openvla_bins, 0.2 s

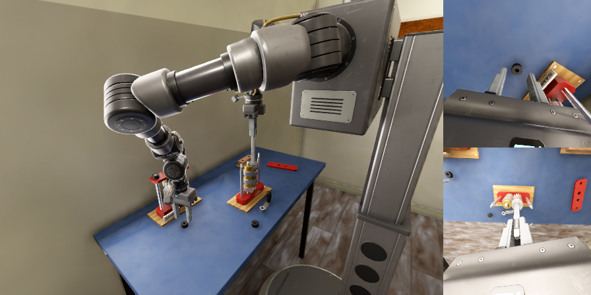R 129 -62 831, 5 93 37, 44 -35 83, 12. L -142 256 754, 5 93 36, -90 -12 41, 44. Base. Camera 553, -5 -93 -37

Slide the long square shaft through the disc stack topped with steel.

129 138 132 128 128 128 0 128 128 128 128 128 128 101 128 128 128
